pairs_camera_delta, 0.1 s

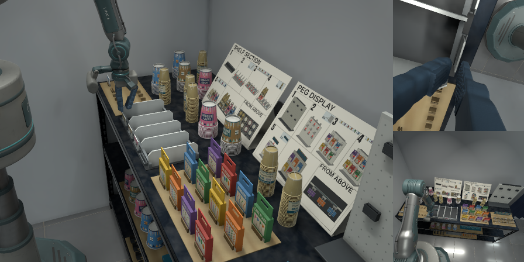R -293 -93 1466, -7 82 57, -92 17 -35, 12. Base. Camera 746, 2 -86 -51

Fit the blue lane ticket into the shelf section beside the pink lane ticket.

position x=-14 y=-22 z=+27 rotation rx=-0.5 ry=+0.0 rz=-0.1 | base forward=+0 left=+0 turn_left=+0.0
